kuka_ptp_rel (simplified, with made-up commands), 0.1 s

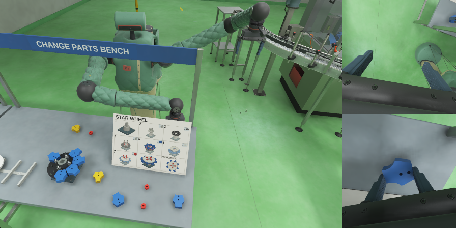R joints 94 -6 -97 89 -87 82 -103, 608 355 47, 0 0 -100, -30 95 0, 57. L joints 35 119 -10 99 120 -112 2, 418 740 513, 0 0 -100, 0 -100 0, 110. Torso joints 583. Base. Camera 1503 355 970, -75 -2 -66, -5 100 3

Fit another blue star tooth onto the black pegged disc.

R: PTP_REL {A1 0.89, A2 2.45, A3 -0.27, A4 3.35, A5 0.23, A6 -0.46, A7 3.16}
R: GRIP(47.4)
L: PTP_REL {A1 -0.06, A2 0.01, A3 0.06, A4 -0.13, A5 0.01, A6 -0.05, A7 -0.08}
SET_torso({t1 -0.9})
